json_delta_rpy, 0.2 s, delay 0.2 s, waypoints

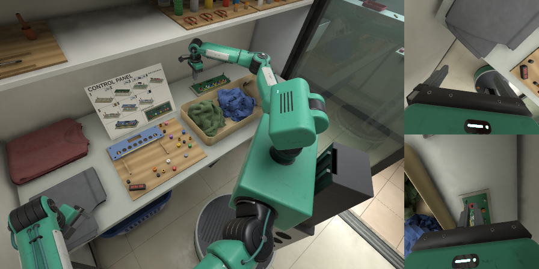R 617 -572 980, 0 -1 -100, 81 -59 0, 10. L 584 442 1022, 1 0 -100, 0 -100 0, 110. Base. Camera 180 417 1752, 20 -59 -78, -91 -40 6

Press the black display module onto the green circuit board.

{"right": {"position": {"x": 17.6, "y": 153.6, "z": 0.5}, "rotation": {"roll": 0.3, "pitch": -0.2, "yaw": -4.5}, "grip": 0.18}, "left": {"position": {"x": -0.3, "y": 0.0, "z": -0.3}, "rotation": {"roll": 0.0, "pitch": 0.5, "yaw": 0.0}}, "base": {"forward": 0.3, "left": 0.2, "turn_left": 0.0}}
